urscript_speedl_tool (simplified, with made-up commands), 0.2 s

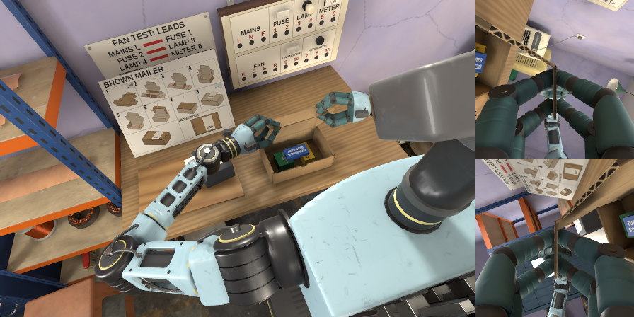R 177 573 547, -98 15 14, 10 94 -32, 0, tips 19 -5 129, 19 7 128, -19 7 128, -19 -5 127. L 32 574 505, 82 11 57, -9 -94 33, 0, tips 19 6 130, 19 -6 130, -19 -6 131, -19 6 130. Base. Camera 1559, -10 82 56, 99 12 0

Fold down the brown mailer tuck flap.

right: speedl(in_tool([0.002, 0.022, 0.001, 0.31, -0.03, -0.66]), a=5)
right: rq_move(255)
right: set_thumb([0.000, 0.000, 0.000])
right: set_index([0.000, 0.000, 0.000])
right: set_middle([0.000, 0.000, 0.000])
right: set_ring([0.000, 0.000, 0.000])
left: speedl(in_tool([0.008, -0.024, 0.001, -0.25, 0.03, 0.69]), a=5)
left: rq_move(255)
left: set_thumb([0.000, 0.000, 0.000])
left: set_index([0.000, 0.000, 0.000])
left: set_middle([0.000, 0.000, 0.000])
left: set_ring([0.000, 0.000, 0.000])
set_base([0.000, 0.000, 0.00])
